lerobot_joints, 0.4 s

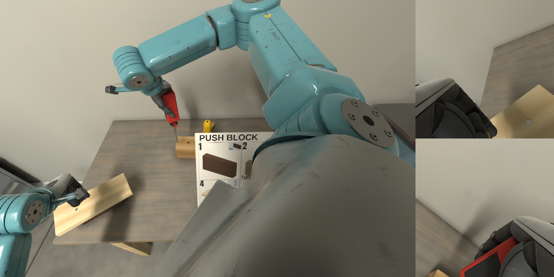R joints 113 52 -117 112 68 -98 121, 459 -352 256, -10 -3 -99, 42 -91 -2, 28, tips -11 24 119, 22 61 124, 7 72 126. L joints 41 7 -46 92 18 -76 34, 510 -13 131, -4 -13 -99, -95 32 0, 0, tips 21 -44 80, 18 -46 124, 6 -44 75. Torso joints 375. Base. Head -55 49. Camera 91 -64 627, 37 -54 -76, -82 -57 0
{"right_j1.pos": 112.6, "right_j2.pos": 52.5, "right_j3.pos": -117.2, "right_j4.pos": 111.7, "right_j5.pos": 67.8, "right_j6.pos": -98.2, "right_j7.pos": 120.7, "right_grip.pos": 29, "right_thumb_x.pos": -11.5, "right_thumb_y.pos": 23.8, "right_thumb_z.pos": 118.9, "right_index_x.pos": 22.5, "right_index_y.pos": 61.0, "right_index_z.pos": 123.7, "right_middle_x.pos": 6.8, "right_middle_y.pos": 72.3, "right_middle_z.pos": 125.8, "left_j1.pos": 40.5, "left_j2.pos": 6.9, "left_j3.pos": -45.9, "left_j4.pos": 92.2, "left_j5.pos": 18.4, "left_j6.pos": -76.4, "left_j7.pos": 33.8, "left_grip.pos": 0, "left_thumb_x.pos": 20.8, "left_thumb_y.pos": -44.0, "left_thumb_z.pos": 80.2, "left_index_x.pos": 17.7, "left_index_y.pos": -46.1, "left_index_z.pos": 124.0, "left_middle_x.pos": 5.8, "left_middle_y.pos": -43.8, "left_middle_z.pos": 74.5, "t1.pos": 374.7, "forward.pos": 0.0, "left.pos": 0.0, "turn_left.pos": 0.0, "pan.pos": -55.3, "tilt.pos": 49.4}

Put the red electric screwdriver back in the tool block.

{"right_j1.pos": 110.5, "right_j2.pos": 58.7, "right_j3.pos": -120.3, "right_j4.pos": 117.3, "right_j5.pos": 61.6, "right_j6.pos": -101.4, "right_j7.pos": 133.3, "right_grip.pos": 14, "right_thumb_x.pos": 10.5, "right_thumb_y.pos": 70.1, "right_thumb_z.pos": 101.6, "right_index_x.pos": 19.7, "right_index_y.pos": 36.2, "right_index_z.pos": 111.2, "right_middle_x.pos": 5.0, "right_middle_y.pos": 53.3, "right_middle_z.pos": 118.9, "left_j1.pos": 40.5, "left_j2.pos": 7.0, "left_j3.pos": -45.9, "left_j4.pos": 92.1, "left_j5.pos": 18.3, "left_j6.pos": -76.2, "left_j7.pos": 33.8, "left_grip.pos": 0, "left_thumb_x.pos": 20.8, "left_thumb_y.pos": -44.1, "left_thumb_z.pos": 80.0, "left_index_x.pos": 17.4, "left_index_y.pos": -48.0, "left_index_z.pos": 124.5, "left_middle_x.pos": 5.8, "left_middle_y.pos": -43.8, "left_middle_z.pos": 74.4, "t1.pos": 374.8, "forward.pos": 0.0, "left.pos": 0.0, "turn_left.pos": 0.0, "pan.pos": -55.3, "tilt.pos": 49.4}
